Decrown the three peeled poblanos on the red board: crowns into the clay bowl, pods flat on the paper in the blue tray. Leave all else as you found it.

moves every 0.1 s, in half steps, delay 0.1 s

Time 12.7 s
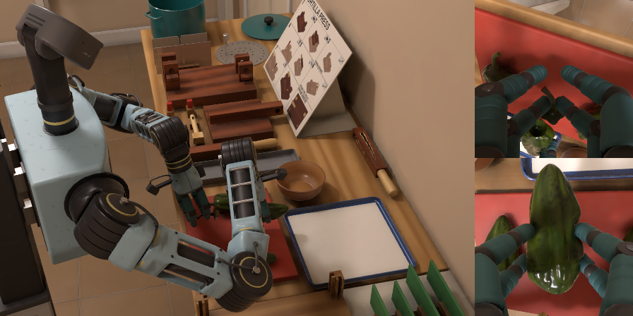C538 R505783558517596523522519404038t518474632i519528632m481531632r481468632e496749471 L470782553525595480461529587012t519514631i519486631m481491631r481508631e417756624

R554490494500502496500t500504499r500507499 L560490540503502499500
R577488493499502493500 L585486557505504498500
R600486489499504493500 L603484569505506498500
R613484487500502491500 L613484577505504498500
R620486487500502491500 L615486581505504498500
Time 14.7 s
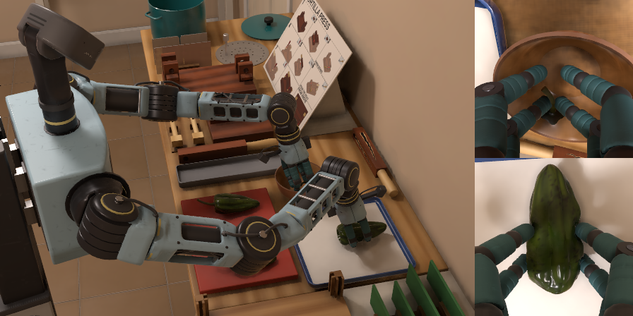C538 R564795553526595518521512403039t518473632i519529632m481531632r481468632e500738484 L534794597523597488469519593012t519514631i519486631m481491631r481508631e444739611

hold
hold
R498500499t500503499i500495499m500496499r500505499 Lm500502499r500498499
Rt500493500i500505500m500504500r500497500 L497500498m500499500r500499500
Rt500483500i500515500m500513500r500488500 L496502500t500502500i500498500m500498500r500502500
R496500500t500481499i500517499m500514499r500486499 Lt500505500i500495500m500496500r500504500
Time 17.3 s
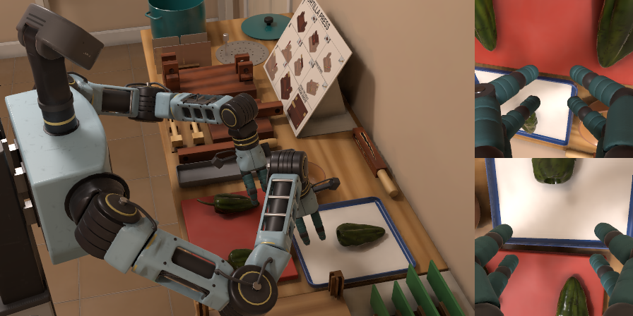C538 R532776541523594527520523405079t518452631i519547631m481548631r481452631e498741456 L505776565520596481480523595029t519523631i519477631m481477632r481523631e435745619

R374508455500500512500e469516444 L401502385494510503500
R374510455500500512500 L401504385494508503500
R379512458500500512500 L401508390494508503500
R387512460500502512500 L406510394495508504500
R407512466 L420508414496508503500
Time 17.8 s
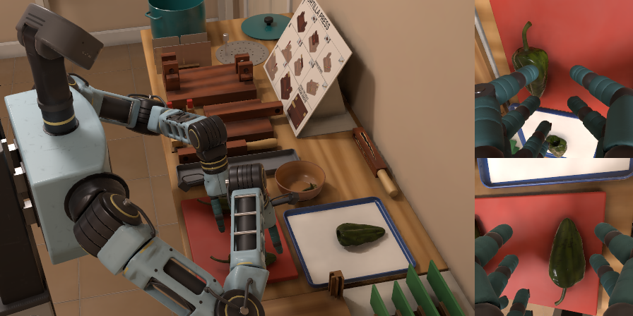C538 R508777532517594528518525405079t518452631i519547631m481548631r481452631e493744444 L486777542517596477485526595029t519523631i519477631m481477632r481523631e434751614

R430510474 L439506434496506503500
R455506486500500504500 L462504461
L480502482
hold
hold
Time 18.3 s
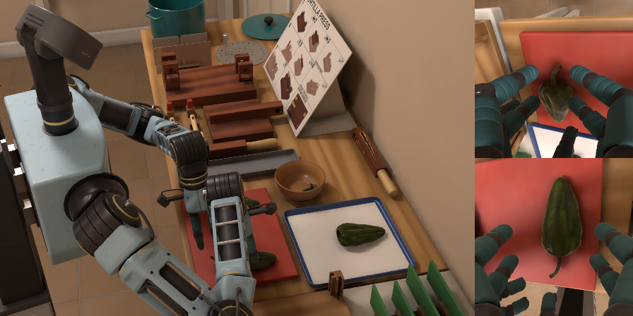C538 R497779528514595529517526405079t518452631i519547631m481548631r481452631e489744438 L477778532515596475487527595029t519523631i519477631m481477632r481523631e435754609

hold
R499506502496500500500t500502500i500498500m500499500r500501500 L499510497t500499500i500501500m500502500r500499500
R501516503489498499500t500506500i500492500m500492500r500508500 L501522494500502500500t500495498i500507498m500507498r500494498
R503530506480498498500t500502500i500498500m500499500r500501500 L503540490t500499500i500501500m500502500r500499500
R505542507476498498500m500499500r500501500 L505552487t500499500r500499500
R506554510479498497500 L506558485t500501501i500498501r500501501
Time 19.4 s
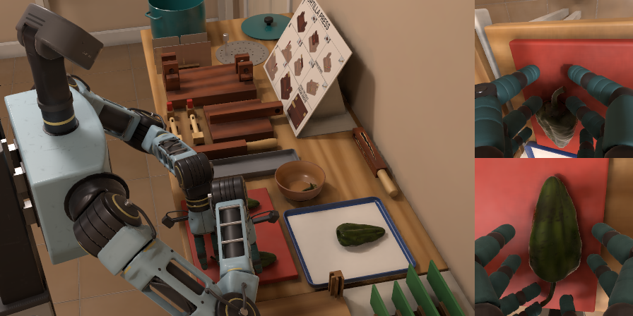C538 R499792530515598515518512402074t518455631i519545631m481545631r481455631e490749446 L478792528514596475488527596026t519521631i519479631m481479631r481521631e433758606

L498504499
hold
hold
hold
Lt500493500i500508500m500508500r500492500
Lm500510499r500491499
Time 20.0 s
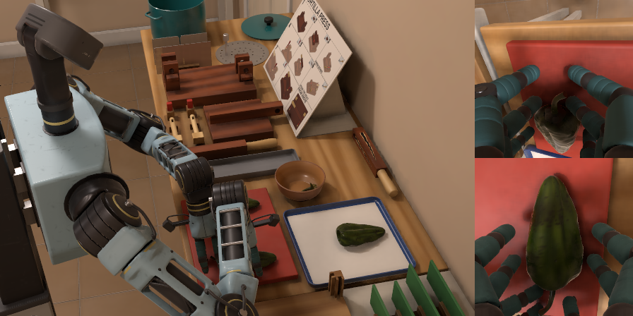C538 R499794530515598515518512402074t518455631i519545631m481545631r481455631e490749446 L479794528515596474488527595026t519521631i519479631m481479631r481521631e433758606

Lm500510499r500490499
Lm500510498r500490498
Li500501500m500508498r500491498
Lm500507499r500493499
Lm500510497r500490497
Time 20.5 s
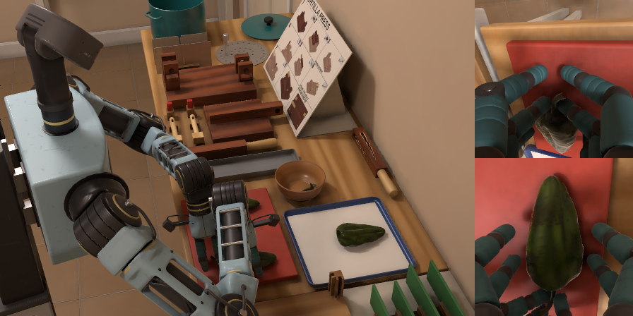C538 R499794530515598515518513402074t518455631i519545631m481545631r481455631e490749446 L479794528515596474488527595011t519514631i519486631m481491630r481510630e433758606

Lm500512496r500489496
Lm500514494r500487495
Lr500486494
hold
hold
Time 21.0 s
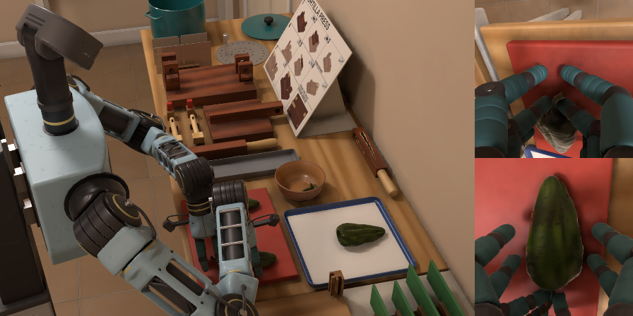C538 R499794530515598515518513402074t518455631i519545631m481545631r481455631e490749446 L479794528515596474488527595011t519514631i519486631m481492631r481509631e433758606

Rt500513500i500488500m500488500r500512500
hold
Rt500512500i500488500m500488500r500512500
Rt500501500i500498500m500498500r500502500
Rt500508499i500488498m500487498r500513498
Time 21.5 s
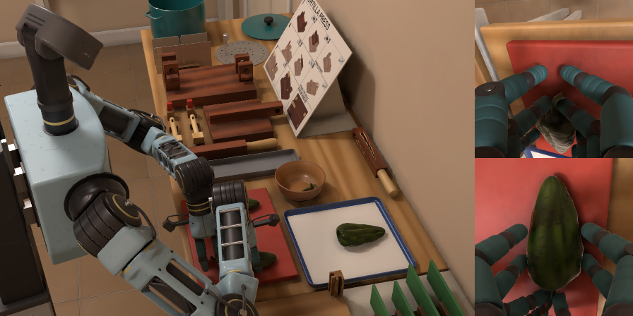C538 R499794530515598515518513402051t518467631i519534631m481535631r481464631e490749446 L479794528515596474488527595011t519514631i519486631m481492631r481509631e433758606

Rt500505500i500495500m500495500r500505500
Ri500496500m500495500r500505500
Rt500505499i500492499m500491498r500509498
Rt500513496i500479494m500477494r500523494
Rt500521493i500468488m500465488r500535488
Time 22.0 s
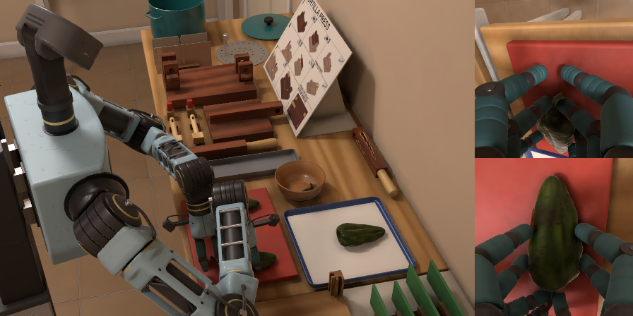C538 R499794530515598515518513402037t518473630i519527631m481531631r481468631e490749446 L479794528515596474488527595011t519514631i519486631m481492631r481509631e433758606

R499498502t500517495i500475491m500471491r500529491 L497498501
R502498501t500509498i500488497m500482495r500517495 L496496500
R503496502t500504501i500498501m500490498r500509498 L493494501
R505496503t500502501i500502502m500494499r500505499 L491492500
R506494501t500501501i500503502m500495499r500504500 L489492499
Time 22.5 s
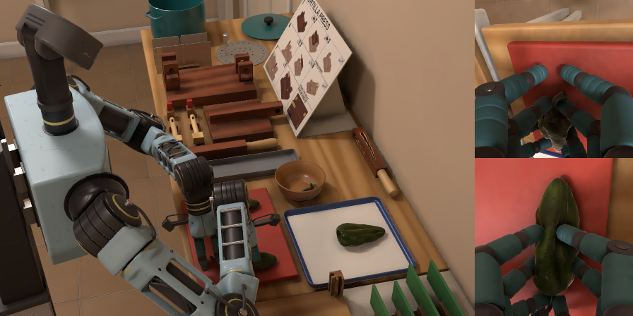C538 R499794530515598515518513402012t518483629i519511627m481520630r481480629e490749446 L478793528515596474488527595011t519514631i519486631m481492631r481509631e433758606

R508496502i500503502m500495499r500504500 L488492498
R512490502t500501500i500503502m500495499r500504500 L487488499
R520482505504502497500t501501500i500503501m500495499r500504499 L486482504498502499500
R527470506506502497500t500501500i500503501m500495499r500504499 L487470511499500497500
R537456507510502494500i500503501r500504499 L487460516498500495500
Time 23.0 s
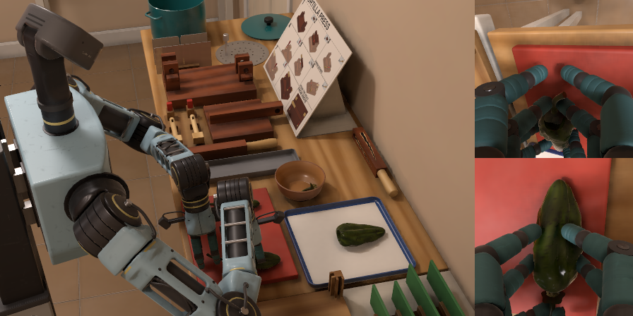C538 R502792531515598516518513403019t519481631i519515630m481526632r481476631e491749447 L476791528515595474489528595011t519514631i519486631m481492631r481509631e433758606

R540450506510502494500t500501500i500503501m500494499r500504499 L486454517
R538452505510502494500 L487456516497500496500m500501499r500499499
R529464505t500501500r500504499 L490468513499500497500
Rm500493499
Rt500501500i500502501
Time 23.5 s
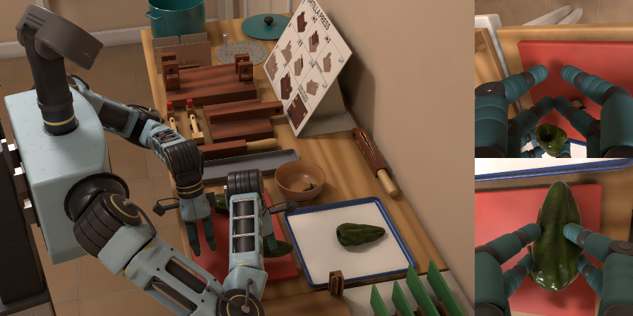C538 R509784532518596521517518403021t519480631i519517630m481528632r481474632e492746446 L474784530518595473489529595011t519514631i519486631m481493630r481507630e432757609

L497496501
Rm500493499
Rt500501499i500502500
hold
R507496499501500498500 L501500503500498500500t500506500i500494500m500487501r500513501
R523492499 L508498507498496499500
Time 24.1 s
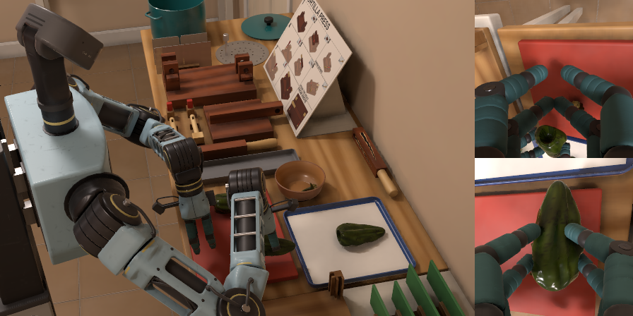C538 R510783532518596522517519403022t519480631i519518631m481529632r481473632e493745446 L474782531518595473489529595011t519514631i519486631m481493630r481507630e432756610

R551486499501498494500 L519496515497492501500
R582482500500498491500 L532496525497488501500
R607482501499496490500 L547494535496484503500
R626488500495496493500 L559492542496480503500m500499500
R635500500493498496500 L567492549495478502500
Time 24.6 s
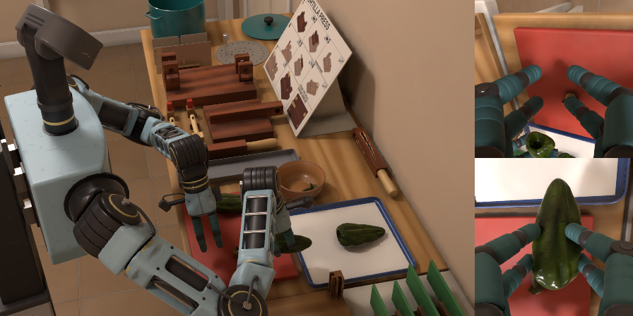C538 R519781532521595523519519404023t519480631i519519630m481529632r481473632e494743447 L478782533519594473485530594023t519520631i519481631m481481631r481519631e432756611

R635518500493498501500 L570490551495476502500
R615540500492498502500 L568490550495476502500
R582560500494498503500 L561490546495478502500
R546568500495500502500 L550492537495482502500
R521566500 L537494528497486501500
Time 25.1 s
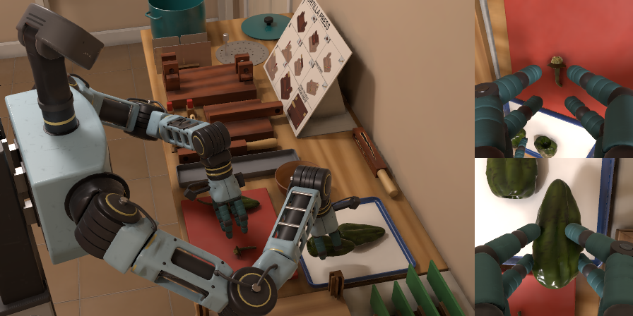C538 R545786532520596518521514403023t519480631i519519630m481529632r481473632e498741455 L492780543521594473469533589023t519520631i519480631m481480631r481520631e433753613

R504552500498500499500 L524496518498490499500
hold
R497514501
hold
hold
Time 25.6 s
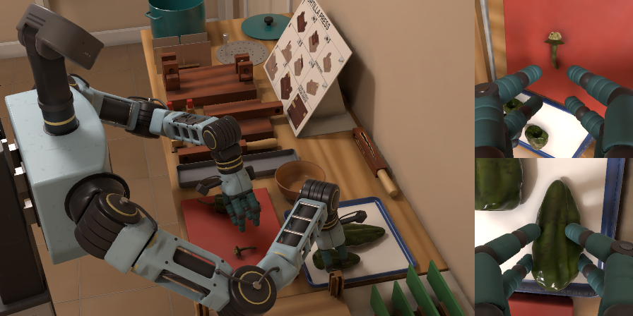C538 R548795532519597517521513403023t519480631i519519630m481529632r481473632e498743458 L498780547522594472463534586023t519520631i519480631m481480631r481520631e434752613

hold
Rt500500501r500505499
R498500499t500494501i500508501m500499499r500499500
Rt500482501i500520501m500510499r500488500
R497502501t500476500i500527501m500517499r500482500
R497500501t500480499i500523500m500516499r500483499
hold
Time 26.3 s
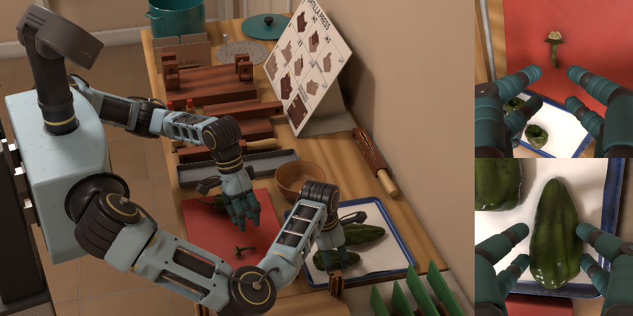C538 R548796532519597517521512403054t519464632i519534632m481537632r481463632e498744458 L498780547522593473463534586023t519520631i519480631m481480631r481520631e434752613

Ri500506499r500495499
R498496499m500502500
R498494499
R498492499
R494482499
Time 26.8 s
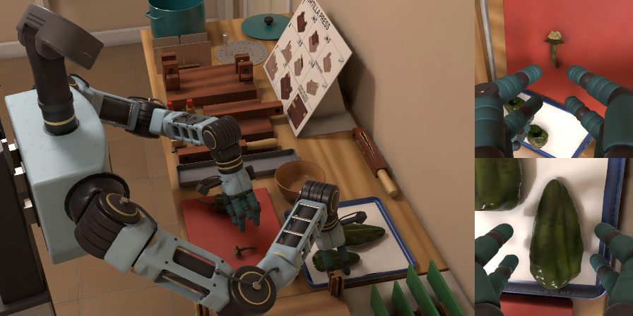C538 R548796532519597517521512403078t519453631i519548631m481548631r481453631e498744458 L498780547522593473463534586023t519520631i519480631m481480631r481520631e434752613

R491470495503500499500
R486450492505500498500
R484436487510502499500 L497498501
R480426482510502499500
R478422478510502499500
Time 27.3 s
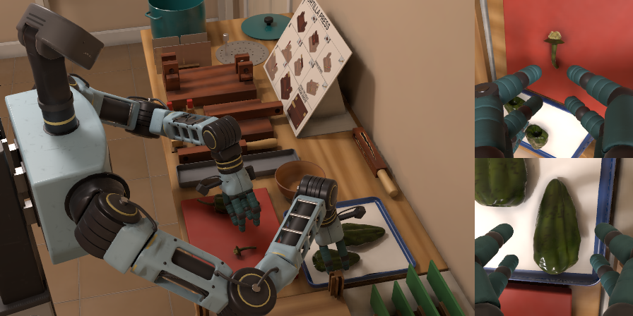C538 R547789531520596519521515403078t519453631i519548631m481548631r481453631e498742454 L498780547522593472463534586023t519520631i519480631m481480631r481520631e434752613

R473424474510500499500
R474426469512500500500
R473438467512500500500
R476452468
R482470479
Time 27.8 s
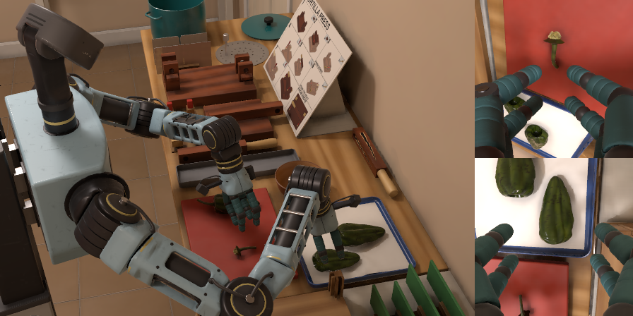C538 R542775526522594526520522405078t519453631i519548631m481548631r481453631e496738445 L498780547522593472463534586023t519520631i519480631m481480631r481520631e434752613

R490486490502500501500
R495494497
hold
hold
L499502497505502503500t500499500i500501500m500501500r500499500
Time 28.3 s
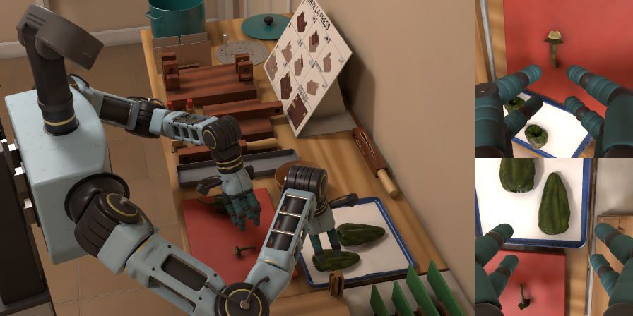C538 R541771524521594528520524405078t519453631i519548631m481548631r481453631e495736441 L498780547522594472463534586023t519520631i519480631m481480631r481520631e434752613

L501506494510504503500
L506510490519506506500
L509516484526508507500
L510520478533510511500
L511522476535512511500
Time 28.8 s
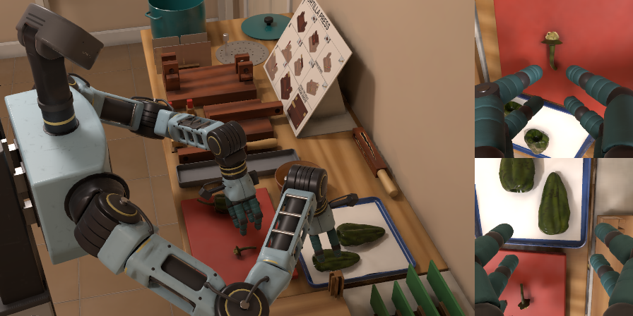C538 R541771524521594528520524405078t519453631i519548631m481548631r481453631e495736441 L499781546519596480465526590021t519519631i519481631m481481631r481519631e438751610

L510522478537512512500
L510524483534512510500
L507534488524508506500
L507544492
L504548497506502501500
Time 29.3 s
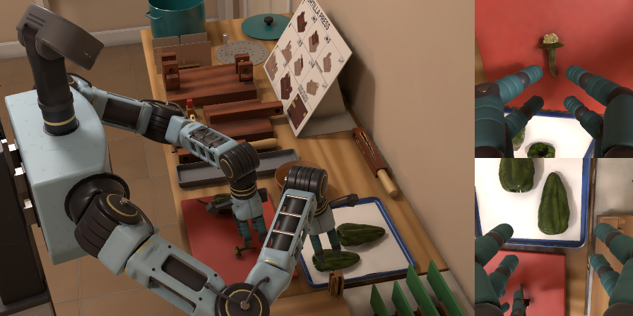C538 R541771523521594528520524405078t519453631i519548631m481548631r481453631e495736441 L501788542510599502471501596021t519519631i519481631m481481631r481519631e446746599

L502542501
L500528500
hold
hold
hold
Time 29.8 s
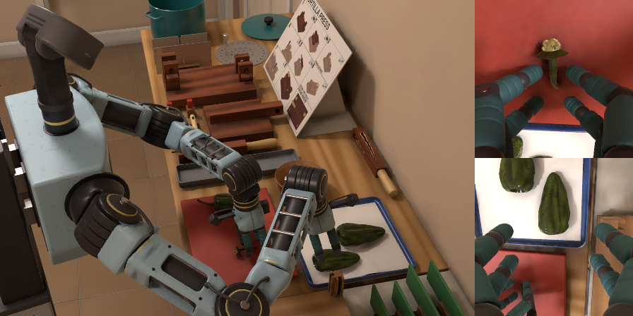C538 R541771524521594528520524405078t519453631i519548631m481548631r481453631e495736441 L502794542510599504471499596021t519519631i519481631m481481631r481519631e446747597

hold
Lt500486499i500510499m500503500r500496500
hold
Li500510498m500503500r500497500
Lt500496499i500508498
Lt500495498i500511497
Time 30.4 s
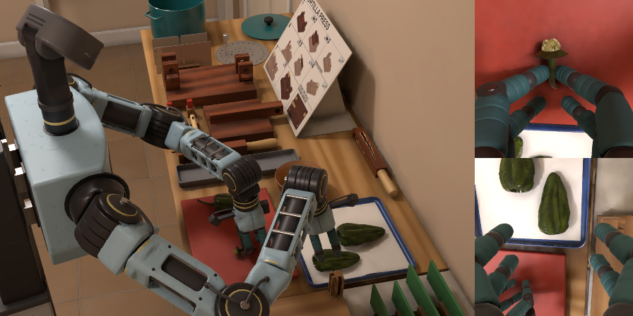C538 R541771524521594528520524405078t519453631i519548631m481548631r481453631e495736441 L502794542510599503472499596003t519508631i519488631m481484631r481516631e446747597

Lt500493496
Lt500491495
Lt500489494i500510496
Lt500489494
Lt500488494
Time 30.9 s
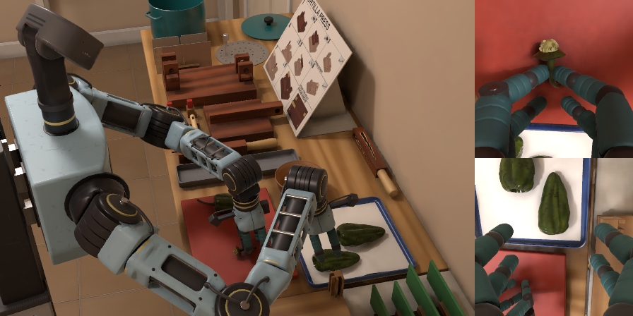C538 R541771523521594528520524405078t519453631i519548631m481548631r481453631e495736441 L502794542510599503472499596001t519506629i519488632m481485631r481515631e446747597

hold
hold
L497488501
L499476502
L501462507498500499500
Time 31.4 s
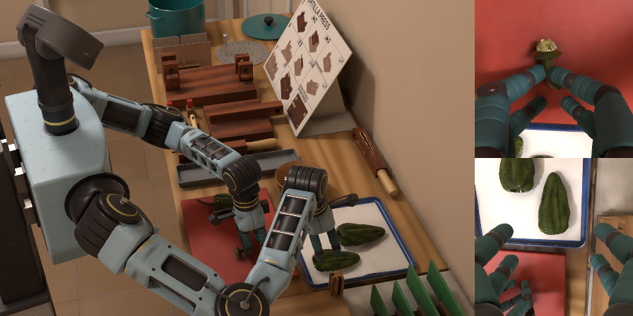C538 R541771523521594528520524405078t519453631i519548631m481548631r481453631e495736441 L502794542510599503472499596000t519503628i519486633m481485631r481515631e446747597

L503450511497500498500
L506438517495500497500
L509430521494498494500
L510434524
L508446518496498495500
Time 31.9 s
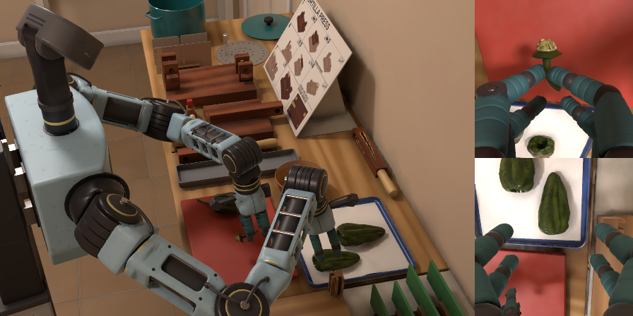C538 R541771524521594528520524405078t519453631i519548631m481548631r481453631e495736441 L504783544512599501471503596000t519502628i519486633m481485631r481515631e447744599

L503464511
L501480507
hold
hold
hold
hold
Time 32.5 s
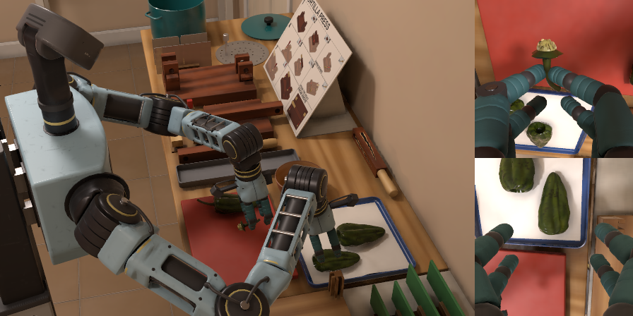C538 R541771523521594528520524405078t519453631i519548631m481548631r481453631e495736441 L505777546513599500471504595000t519502628i519486633m481485631r481515631e448742601

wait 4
L505500516
L514500536499500497500
L530500565497500496500
L542500588497500494500
L554498608496500491500
L559498620496500491500
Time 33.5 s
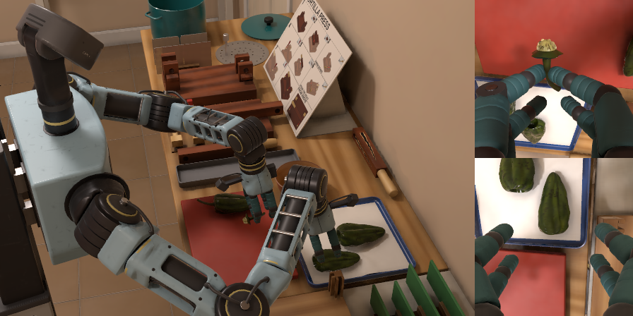C538 R541771523521594528520524405078t519453631i519548631m481548631r481453631e495736441 L509777554515599499471506595000t519502628i519486633m481485631r481515631e446742605

L563498625497500489500
L562500626497500489500
L562500626497500489500
L562500626497500489500
L565504626497500489500
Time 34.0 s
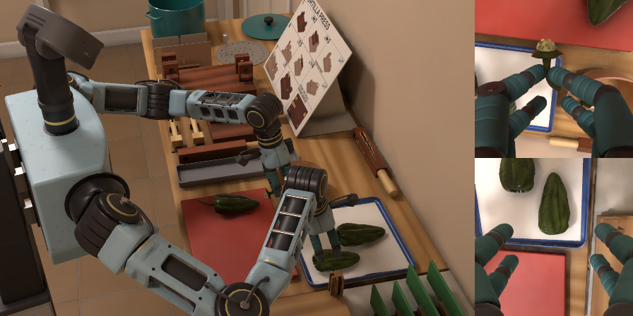C538 R541771524521594528520524405078t519453631i519548631m481548631r481453631e495736441 L521778577520598496472510595000t519502628i519486633m481485631r481515631e443739614

L564514619497500489500
L557540591497500489500
L544564557499500490500
L530572524
L519564506501500494500
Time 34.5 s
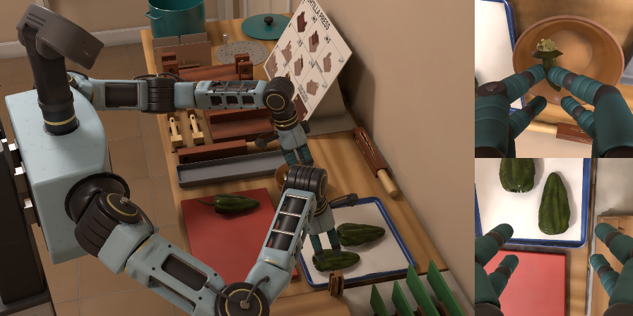C538 R541771524521594528520524405078t519453631i519548631m481548631r481453631e495736441 L533781597525596493472514595000t519502628i519485633m481485631r481515631e444736614

L508542498
L502522497
hold
hold
hold
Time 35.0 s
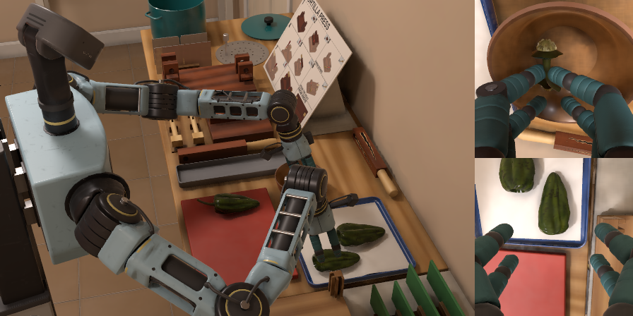C538 R541771524521594528520524405078t519453631i519548631m481548631r481453631e495736441 L537791599528596493473515595000t519502628i519485633m481485631r481515631e444738611

hold
hold
L497500501t500503502i500511496
Lt500501501i500504499
L497502501t500500499i500499500m500499500r500501500
Lt500500498i500495500m500496500r500504500
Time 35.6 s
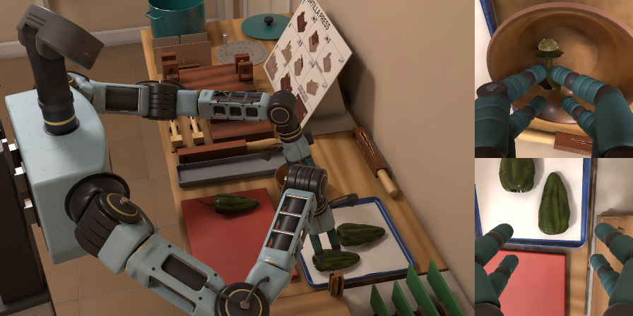C538 R541771524521594528520524405078t519453631i519548631m481548631r481453631e495736441 L537791599528596493473515595002t519505630i519486633m481485631r481515631e444738611

L496498500t500503499i500494500m500494500r500506500
R496498503 L496492500t500517501i500489498m500491500r500509500
R488500509 L494476503t500517503i500493499m500495500r500505500
R478502520 L488460505497502501500i500496499
R462504536e504518525 L478436511496504503500i500500499
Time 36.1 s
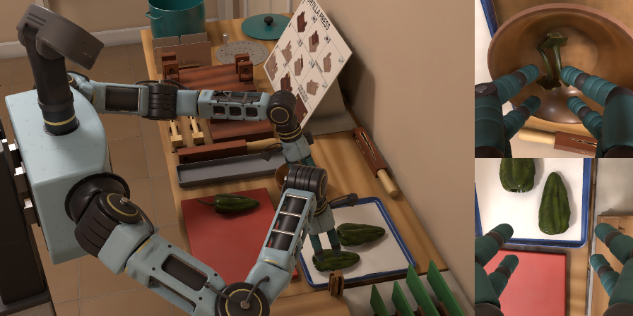C538 R540771524521594528520524405078t519453631i519548631m481548631r481453631e495736441 L536791599528596493473515595024t519517629i519476632m481477631r481523631e444738612

R446506552501502503500 L465422513496506503500
R432508565 L435426518495508504500t500501500e461488561
R421508575500502504500 L405446522494508503500
R417510579 L377468527493510505500
R415510583500502504500 L361484528493510505500
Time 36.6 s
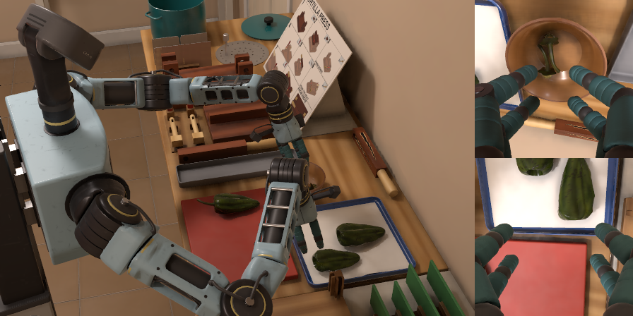C538 R531773533520594528519525405079t519453631i519548631m481548631r481453631e496740448 L528778601527596490476517596029t519522631i519476631m481477631r481523631e439737621

R415512583 L354492528493510508500
R415510583500502504500 L350498526493510508500
R415510583 L349498523493510508500
R416510581503500504500 L350500519493510508500
R416510581503502504500 L352500502492510509500
